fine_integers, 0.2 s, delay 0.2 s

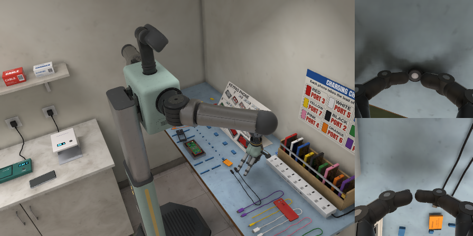R 456 -287 925, 0 1 -100, -97 -25 0, 2, tips 0 -11 129, 23 103 129, 0 9 130, -23 103 129. L 290 510 856, -1 2 -100, 40 -92 -3, 14, tips 0 18 129, 23 -94 136, 0 -14 130, -23 -92 138. Base. Camera -286 -1141 2066, 29 75 -59, 90 -43 -10
45637,-28654,92470,-24810,19243,102,242,0,-1111,12915,2303,10260,12917,0,901,13021,-2303,10289,12880,29042,50977,85600,-30521,-6297,83,1366,0,1769,12876,2303,-9377,13611,0,-1367,13049,-2303,-9214,13752,0,0,0

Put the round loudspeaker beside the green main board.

45624,-28661,92475,-24795,19233,122,324,0,-1143,12913,2303,10293,12936,0,927,13038,-2303,10282,12887,29051,50956,86856,-30546,-6307,62,0,0,1542,12777,2303,-8684,14042,0,-1012,12881,-2303,-8753,14039,0,-15,1
